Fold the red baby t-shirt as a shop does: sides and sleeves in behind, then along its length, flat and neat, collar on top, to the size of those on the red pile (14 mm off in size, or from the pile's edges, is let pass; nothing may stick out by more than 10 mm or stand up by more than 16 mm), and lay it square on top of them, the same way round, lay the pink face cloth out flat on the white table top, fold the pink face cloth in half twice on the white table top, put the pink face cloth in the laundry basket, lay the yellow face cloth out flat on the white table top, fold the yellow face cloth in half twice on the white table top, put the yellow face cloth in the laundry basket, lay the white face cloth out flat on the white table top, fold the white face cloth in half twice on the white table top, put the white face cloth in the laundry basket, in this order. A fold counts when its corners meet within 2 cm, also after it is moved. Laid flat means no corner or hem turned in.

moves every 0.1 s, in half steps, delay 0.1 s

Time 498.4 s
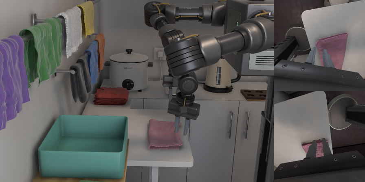C518 R544641652496599488600504497020e524546709 L545646580496599515410490543024e535557514

R479482558501500498503 L482500497500540507500
R479482558501500498504 L482498497500540507504e503490492
R477482557 L482498497501542506500
R479480558 L483498496501542506500
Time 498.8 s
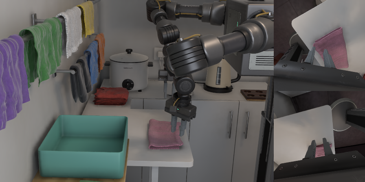C518 R540637664497599488600503497024e527542723 L541646579496599516426486566028e537556512

R480480557499500497500 L483498496501542506500
R480480557e530478562 L483498496501542506504
R480482557e531476561 L482498497501542506500
R479482558500500500504 L482498497500542507500
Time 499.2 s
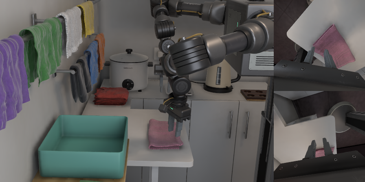C518 R536634675498599487600501497024e532538736 L538646578498598518448484584032e538555510

R480482557501500498500 L483498496500540507500
R479480558501500498505 L483498496501540506504
R477480557 L483498496499542504500
R480482557 L483498496501542506500
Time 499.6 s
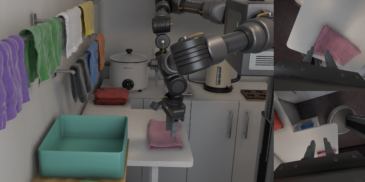C518 R532630686499599488600501497029e539535748 L535645578499598519474482595036e539555508

R480482557501500498500 L483498496501542506500
R482482553 L483498496501538506500
R488488535 L490500498499526504500
L496500499499510502503
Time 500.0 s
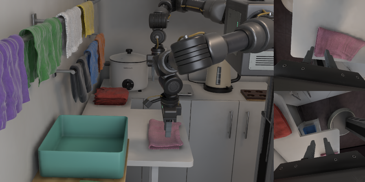C518 R528626697500599488600500497029e546532757 L531645577500598519501481598036e539554508

R499500502
hold
hold
hold
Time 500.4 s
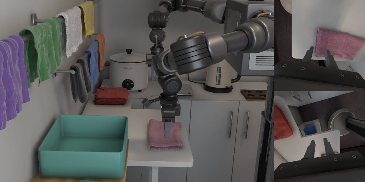C518 R528626698500599488600500497029e547532758 L531645577501598519503481598039e539554508

hold
R498512472e478502475
R495524441498500499496e458510451
R494532421
R493530419500500500494
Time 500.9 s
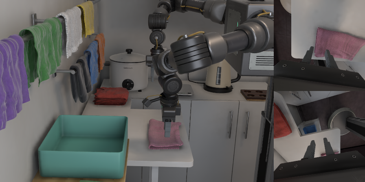C518 R528629693500599488600500497029e543533754 L531645577500598518503482598039e539554508

R495530423
R496530424
R496530424
R496532422499500502495e464522426
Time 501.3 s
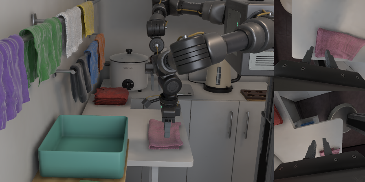C518 R526634678500599488600500497023e534538740 L531645577501598519503481598039e539554508

R495530423
R493530422500502500500
R495530423
R496532422500500500495
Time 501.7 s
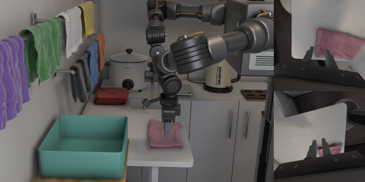C518 R525641663500599488600500497018e527543725 L531645577501598519503481598039e539554508

R496530424
R496530424
R496530436
R497530449
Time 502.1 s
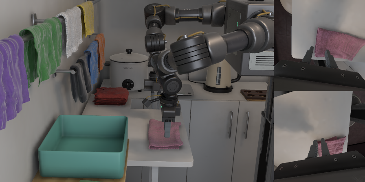C518 R525647648500599488600500497013e524549710 L531645577500598518503482598039e539554508

R498532457e498522457
R500530461
R500524476
R500520490
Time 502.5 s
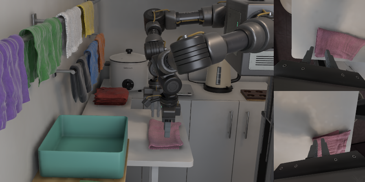C518 R524653638500599488600500497013e523554700 L531645577500598518503482598039e539554508

R500516500
R500514500
R502514501
R500512500
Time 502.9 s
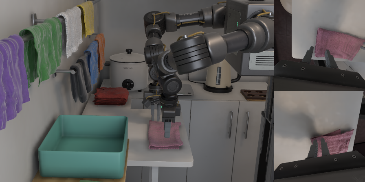C518 R524656637500599488600500497013e524557698 L531645577501598519503481598039e539554508

R497508501
R490502500
R489500502
R487500501
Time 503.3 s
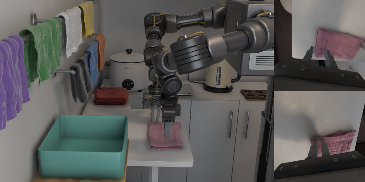C518 R523658637500599488600500497013e524558698 L531645577501598519503481598039e539554508

R490500500
R488500499
R488500499
R488500499
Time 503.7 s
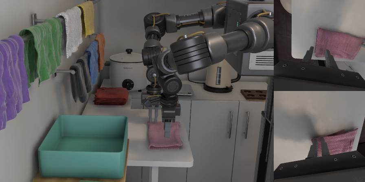C518 R521658637500599488600500497013e524558698 L531645577501598519503481598039e539554508

R490498500
R490498500
hold
R497500501
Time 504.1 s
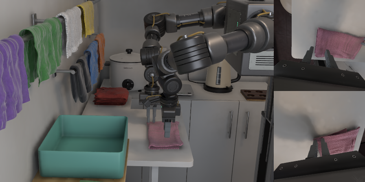C518 R519658637500599488600500497013e524558698 L531645577501598519503481598039e539554508

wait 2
R499502502
R499504502
R498506503
R496506502
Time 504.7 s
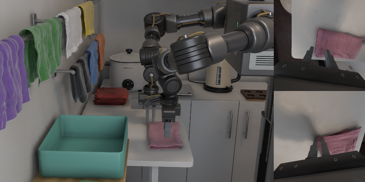C518 R518658637500599488600500497013e524558698 L531645577500598519503481598039e539554508

R494504501
R493500500
R493500500
R492500502
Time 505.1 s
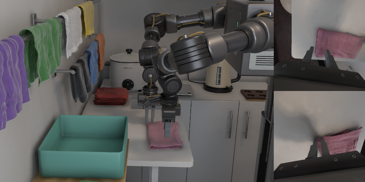C518 R517659637500599488600500497013e524559698 L531645577500598519503481598039e539554508

R493500500
R493500500
R491500499
R492500502
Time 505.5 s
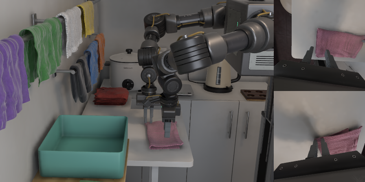C518 R516659637500599488600500497013e524558698 L531645577500598519503481598039e539554508

R494500501
hold
hold
hold
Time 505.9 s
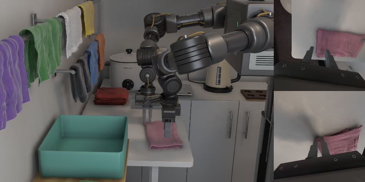C518 R515659637500599488600500497013e524558697 L531645577501598519503481598039e539554508

R500486500 L504500501499486497500
R500472500 L509500501499472494500e497496505
R500462500e497466505 L510500502499464494500
R503464502500500500503 L510500502499462494497
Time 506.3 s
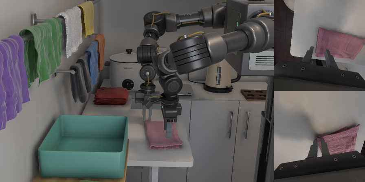C518 R515656637500599488600500497013e524557698 L532645577501598518491482598039e539554509

R512476501501500503500 L514502505501462496500
R523490502 L517504504499462497500
R530498502501500503500 L515506503500462500500
R532500503502500504500 L515506503500462500500
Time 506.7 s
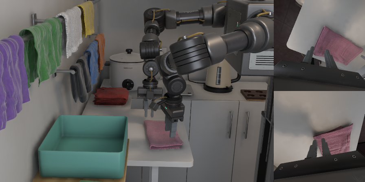C518 R517652637498599488600501497016e523553699 L535646578498598518466483592036e539554509

R533502501 L515508503501462498500
R533500501502500504504 L517508504501462498500
R533500501 L517508504500462500500
R530500502502500504500 L515506503500462500497
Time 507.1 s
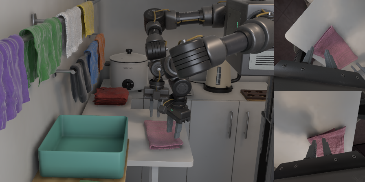C518 R524652638495599489600504497020e523553699 L538647578494598517443482580036e539557509

R532502503 L517506504500462500500
R532500503502500504503 L515506503500462500500e489504516
R533500501 L517508504500462500500
R532500500502500504500e499496484 L515506503501462498500
